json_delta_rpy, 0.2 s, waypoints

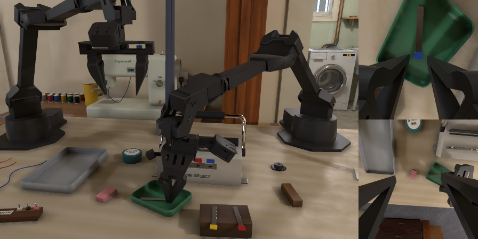R 342 -85 224, -3 -1 -100, 1 100 -1, 66. L 425 28 18, -2 -11 -99, -100 6 1, 26. Camera 955 60 349, -95 -3 -30, -3 100 -1

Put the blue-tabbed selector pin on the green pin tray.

{"right": {"position": {"x": 0.0, "y": 0.0, "z": 0.1}, "rotation": {"roll": 0.1, "pitch": 0.1, "yaw": 0.0}}, "left": {"position": {"x": -1.8, "y": 1.7, "z": 0.1}, "rotation": {"roll": 0.5, "pitch": 0.5, "yaw": -0.1}}}
